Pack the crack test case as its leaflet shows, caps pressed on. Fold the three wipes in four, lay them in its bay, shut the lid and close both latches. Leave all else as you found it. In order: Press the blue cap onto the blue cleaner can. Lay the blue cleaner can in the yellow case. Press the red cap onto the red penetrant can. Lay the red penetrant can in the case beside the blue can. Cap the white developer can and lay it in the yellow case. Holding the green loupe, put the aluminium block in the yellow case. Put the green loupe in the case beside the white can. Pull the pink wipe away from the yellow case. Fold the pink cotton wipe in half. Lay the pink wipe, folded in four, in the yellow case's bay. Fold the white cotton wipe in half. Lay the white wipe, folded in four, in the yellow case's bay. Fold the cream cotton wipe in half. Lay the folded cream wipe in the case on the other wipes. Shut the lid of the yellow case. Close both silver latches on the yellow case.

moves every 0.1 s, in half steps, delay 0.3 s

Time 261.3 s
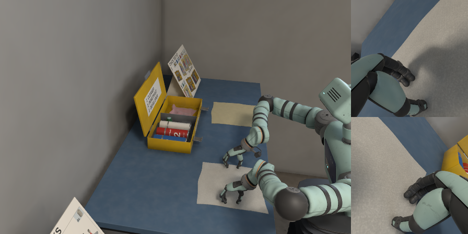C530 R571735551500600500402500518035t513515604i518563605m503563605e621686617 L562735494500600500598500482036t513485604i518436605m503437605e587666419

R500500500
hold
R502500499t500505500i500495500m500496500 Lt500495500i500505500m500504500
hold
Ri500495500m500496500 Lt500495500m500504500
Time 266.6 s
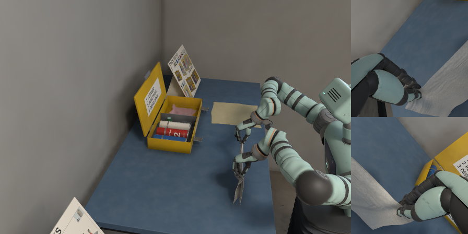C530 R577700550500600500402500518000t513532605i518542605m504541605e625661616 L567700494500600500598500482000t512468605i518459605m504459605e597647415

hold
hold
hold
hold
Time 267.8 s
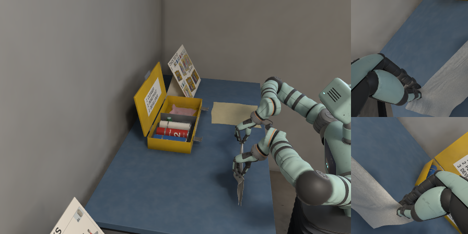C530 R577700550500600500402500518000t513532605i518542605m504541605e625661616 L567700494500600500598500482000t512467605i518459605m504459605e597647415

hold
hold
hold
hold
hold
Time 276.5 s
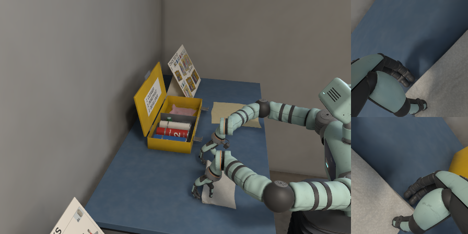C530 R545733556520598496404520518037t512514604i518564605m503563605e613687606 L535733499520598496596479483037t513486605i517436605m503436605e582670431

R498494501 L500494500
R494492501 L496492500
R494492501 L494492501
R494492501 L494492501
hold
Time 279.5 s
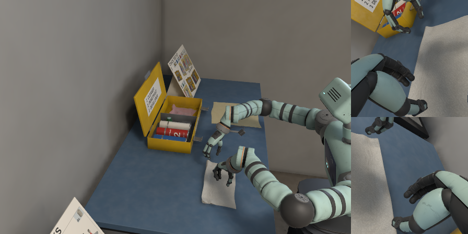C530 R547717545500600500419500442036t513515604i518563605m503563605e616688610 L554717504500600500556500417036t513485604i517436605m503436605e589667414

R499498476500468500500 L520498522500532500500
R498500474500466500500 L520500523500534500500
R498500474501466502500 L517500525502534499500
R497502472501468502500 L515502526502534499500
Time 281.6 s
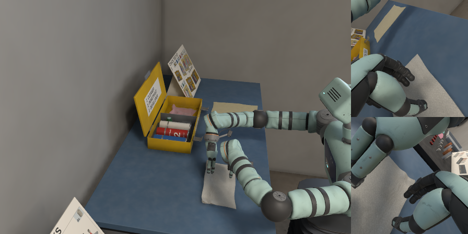C530 R543721527500600500482500402036t513515604i518563605m503563605e605693589 L564721521501600500482500402036t513485604i517436605m503436605e581678430

R504534498 L504536503
R504530500 L503532501
R503524501 L503524501
R503516501 L503516501
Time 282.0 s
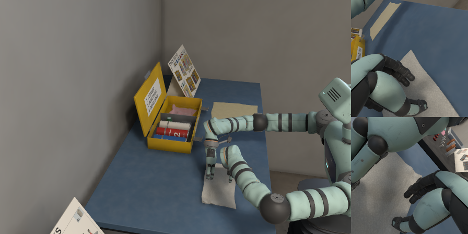C530 R543730527501600500481500402036t513515604i518563605m503563605e606698588 L564730522500600500481500402036t513485604i517436605m503436605e581683431

R503510501 L503508501
hold
hold
L502498499
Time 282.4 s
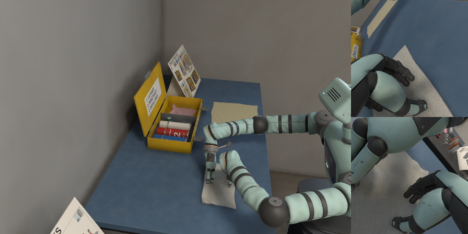C530 R543734527500600500481500402036t513515604i518563605m503563605e606701588 L564734522500600500481500402036t513485604i517436605m503436605e581686431

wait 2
R502498499 L503498501
R502500499 L504502500
L504504498
R504498500 L502504499
R504500500 L503504501i501501500
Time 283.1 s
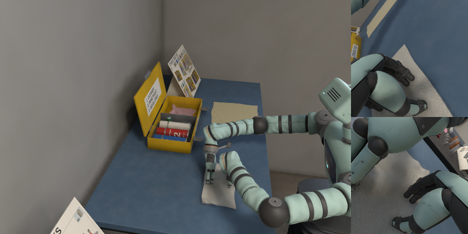C530 R543735527500600500481500402036t513515604i518563605m503563605e606701588 L564735522500600500481500402036t513485604i517436605m503436605e581686431

L502504499m500501500
Li501501501
R500498500 L502504499
R502500499
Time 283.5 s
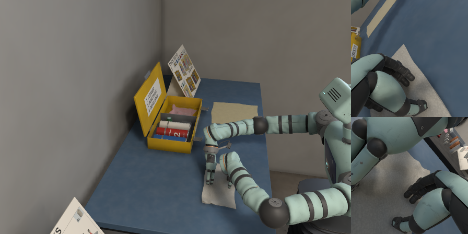C530 R544735527500600500481500402036t513515604i518563605m503563605e606701588 L564735522499600500481500402036t512485604i517436605m503436605e581687431

R503500501t500503500i500498500m500498500 Lt500497500i500503500m500503500
Rt500505500i500496500m500496500 L502504499t500495500i500506500m500505500
R503502501 Lm500505500
Rt500504500i500496500m500496500 Lt500495500i500506500m500505500
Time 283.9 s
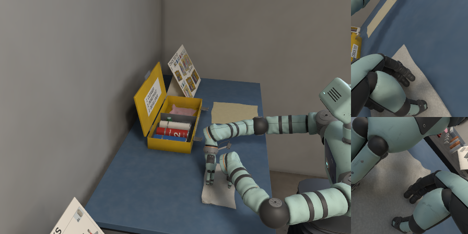C530 R544735527500600500481500402035t512515604i518563605m503563605e606701588 L564735522500600500481500402035t513485604i518437606m503437605e581687431

Rt500504500i500496500m500496500 Lt500496500i500506500m500505500
R500502500i500496500m500496500 Lt500496500i500506500m500505500
Rt500504500i500496500m500496500 Lt500495500i500506500m500505500
Rt500504500i500496500m500496500 L501502497t500495500i500507500m500505500
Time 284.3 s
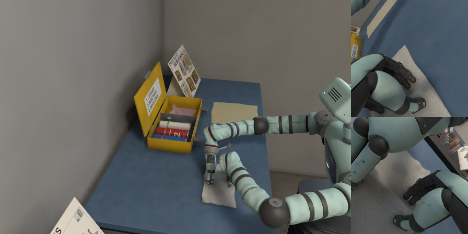C530 R544735527500600500481500402027t512519604i518559605m503558605e606702588 L564735522500600500481500402025t513480605i518442606m503443605e581687431

Rt500504500i500496500m500496500 Lt500495500i500507500m500505500
Rt500504500i500496500m500496500 L502504499t500495500i500507500m500505500
Rt500504500i500496500m500496500 Lt500495500i500507500m500505500
R503500501t500504500i500496500m500496500 Lt500494500i500507500m500506500
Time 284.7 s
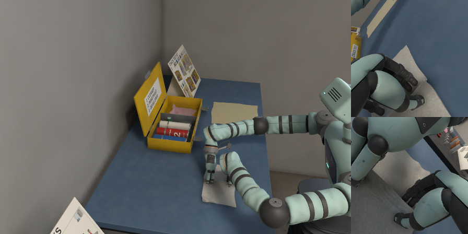C530 R544735526500600500481500402019t513523604i518554605m503554605e606701588 L564735522500600500481500402014t513475605i518449606m503449605e581687431

Rt500504500i500496500m500496500 Lt500494500i500508499m500506500
R500502500t500505500i500495500m500496500 L501502497t500493500i500508498m500506500
Rt500505500i500495500m500496500 Lt500495499m500506499
Rt499505500i500495500m500495500 L500504500500502500500i500504499m500503499
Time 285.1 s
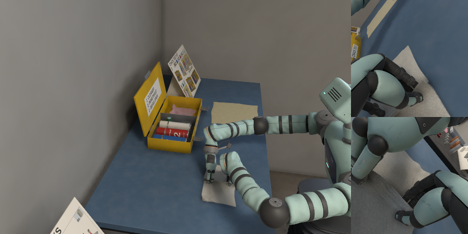C530 R544735527500600500481500402011t513526605i518550605m503549605e606701588 L564735522500600500481500402004t513472605i518455606m503455606e581687431

R503502501t499506500i500494500m500495500 Lt502482494i498511496m501506497
Rt500507499i500494499m500495500 Lt503471487i497518491m501510494
R501502502t500503499i500493498m500495500 Lt505463481i497523487m501512493
Ri499497499m500494500 Lt505464481
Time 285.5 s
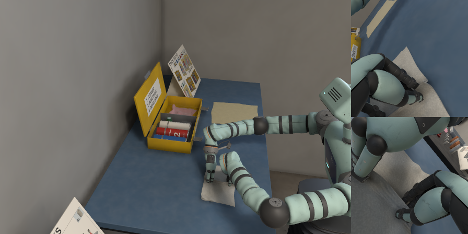C530 R544735526500600500481500402005t513528605i518546606m503545605e606701588 L564735522500600500480500402001t513471606i518458606m503458606e581687431

Rt501517495i498490497m501496498
R501500502t503529488i497484492m501494495 L502504499
Rt504537481i497478488m501491493
Ri497478488
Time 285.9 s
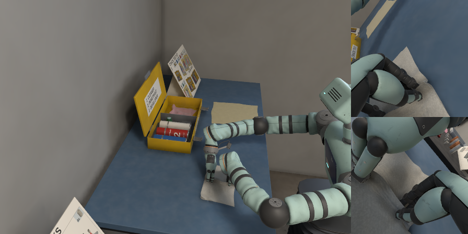C530 R544735526500600500481500402001t513528605i518543606m503540606e606701588 L564735522500600500480500402000t512470605i518459605m504458606e581687431

R503502501
hold
R501502502
hold
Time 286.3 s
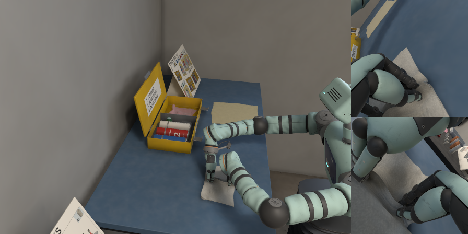C530 R544735526500600500481500402000t513531605i518543606m504542605e606701588 L564735522499600500480500402000t512470605i518459605m504458606e581687431

hold
R501500502 L502502499
R501496502 L502498499
R501488502 L502490499
R501478502 L502480499
R503468501 L504470500
R504462500 L504462500
R503456501 L504456500
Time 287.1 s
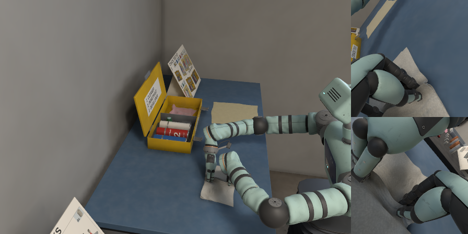C530 R543734527501600500481500402000t513531605i518543606m504542605e606700588 L564734522500600500480500402000t512470605i518459605m504458606e581686431

R503452501 L504454500
R503452501 L502452499
R503448501 L502448499
R501446502 L503446501
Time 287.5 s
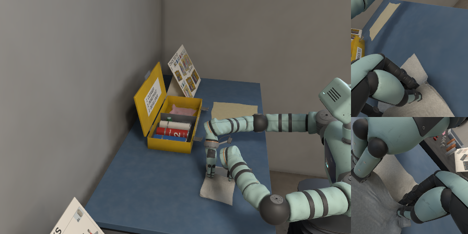C530 R544725526500600500481500402000t513531605i518543606m504542605e605695589 L564726522499600500480500402000t512470605i518459605m504458606e581681431

R503444501 L503446501
R504446503 L504446503
R501448506 L503446505
R501450511 L501450511
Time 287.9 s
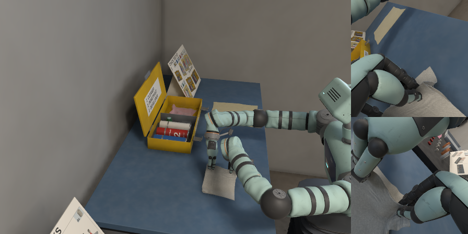C530 R544715527500600500481500402000t513531605i518543606m504542605e604689588 L564715522500600500480500402000t512470605i518459605m504458606e581675431

R501452515 L501454515
R501458524 L501458524500498500500
R502462530 L500464531
R501466538 L501468538
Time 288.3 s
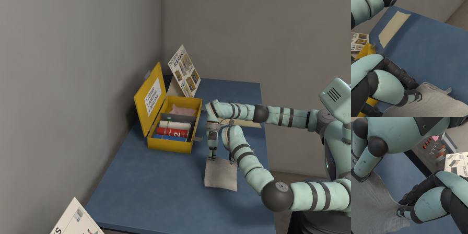C530 R543704528500600500481500402000t513531605i518543606m504542605e604682588 L564704524500600500480500402000t512470605i518459605m504458606e581669435

R499468543 L501470542
R498470546 L500472545500498500500
R500472545500498500500 L499474547e502482553
R500474545 L499474547
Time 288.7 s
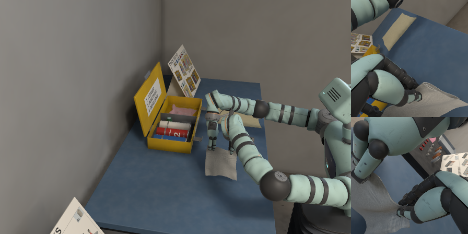C530 R543696535500600500481500402000t513531605i518543606m504542605e605678591 L563696531500600500481500402000t512470605i518459605m504458606e581665443

R499472547 L498472546
R498472546 L498472546501498502500
R498472546 L498474546
R500472545501498502500 L499474547
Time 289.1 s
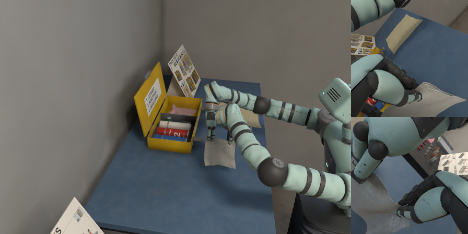C530 R542690546500600500481500402000t513531605i518543606m504542605e606674594 L563691542501600499481500402000t512470605i518459605m504458606e582661455

R501472547 L499474547500498500500
R501472547 L498474546
R500472545 L500474545501498502500
R500476536 L501478538
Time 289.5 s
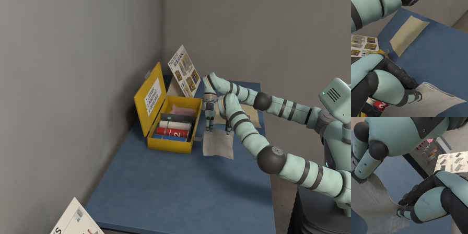C530 R541685556500600500482500402000t513531605i518543606m504542605e607670595 L562685552501600499482499402000t512470605i518459605m504458606e585658467

R502482526 L500482527
R502488517 L500486518e517510539
R502492508 L502492508e509512527
R503494501 L501498502
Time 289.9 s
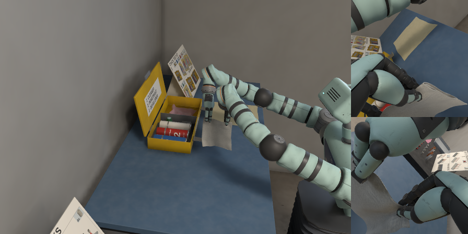C530 R541680566500600499482499402000t513531605i518543606m504542605e608666594 L561680562501600499483499401000t512470605i518459605m504458606e589656480

hold
hold
hold
R504496498500498500500
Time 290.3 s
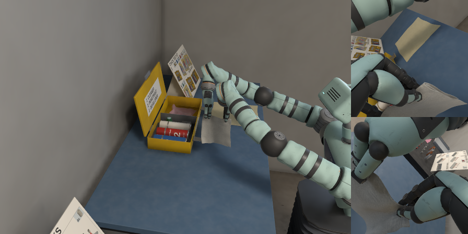C530 R540679568500600500482500402000t513531605i518543606m504542605e608664594 L561679564500600499483499401000t512470605i518459605m504458606e591657483

hold
L504496494
R505498497 L505496493
hold
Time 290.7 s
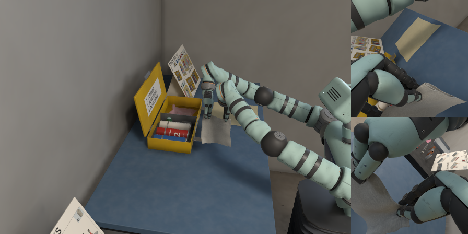C530 R540678568500600500483500401000t513531605i518543606m504542605e608664593 L561679564500600499483499401000t512470605i518459605m504458606e591657483

hold
hold
hold
hold
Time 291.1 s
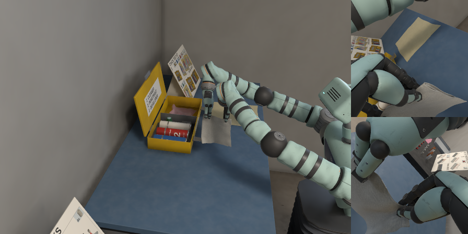C530 R540679568500600500483500401000t513531605i518543606m504542605e608664593 L561679564500600500483500401000t512470605i518459605m504458606e590657482

hold
hold
B501498500
B504492500
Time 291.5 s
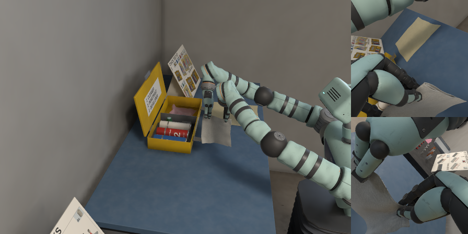C530 R540679568500600500483500401000t513531605i518543606m504542605e608664593 L561679564500600499483500401000t512470605i518459605m504458606e590657482

B507484500
B511477500
B514470500
B517464500
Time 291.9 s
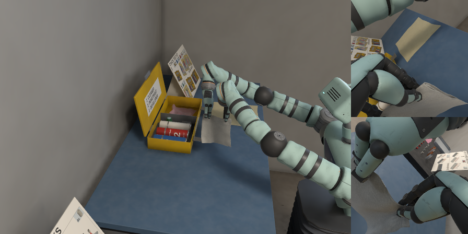C530 R540678569500600500483500401000t513531605i518543606m504542605e607664597 L560679565500600500483500401000t512470605i518459605m504458606e589657486

L503498501 B520458500
B523452500
B525448500
B527444500
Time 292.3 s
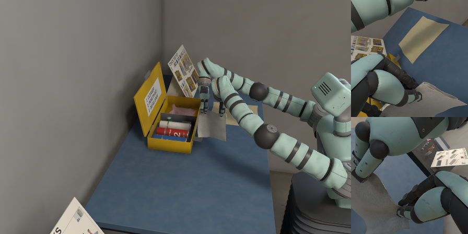C530 R536679585500600500483500401000t513531605i518543606m504542605e602664613 L556679581500600500483500401000t512470605i518459605m504458606e585657503

B528441500
B529438500
B529437500
B530437500
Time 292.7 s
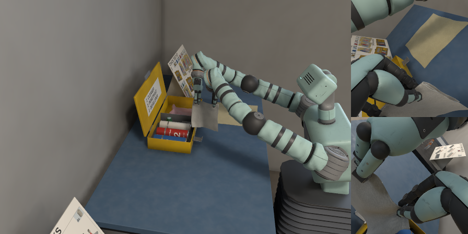C530 R529678610500600500483500401000t513531605i518543606m504542605e595664640 L549679606500600500483500401000t512470605i518459605m504458606e578657529

B530438500
B529439500
B528441500
B526445500
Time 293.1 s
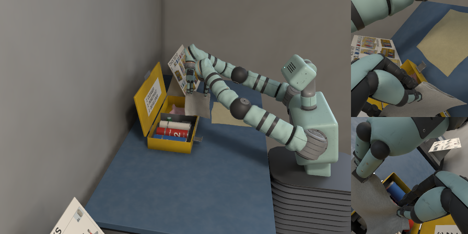C530 R521678641500600500483499401000t513531605i518543606m504542605e587664669 L541679637500600499483499401000t512470605i518459605m504458606e570657558

B524449500
B522453500
B520458500
B517464500
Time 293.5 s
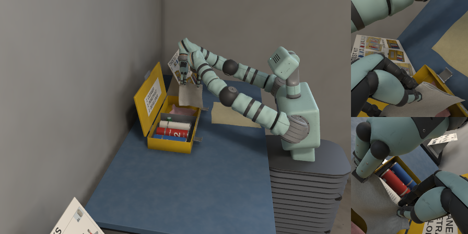C530 R513679668500600499483499401000t513531605i518543606m504542605e580664696 L534679664500600499483499401000t512470605i518459605m504458606e563657584

B513471500
B510478500
B507485500
B504493500
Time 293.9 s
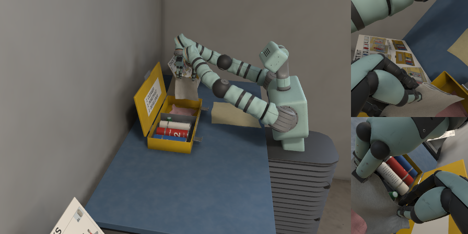C530 R508679687500600499483499401000t513531605i518543606m504542605e576664713 L529679683500600499483499401000t512470605i518459605m504458606e558657602

hold
hold
hold
hold
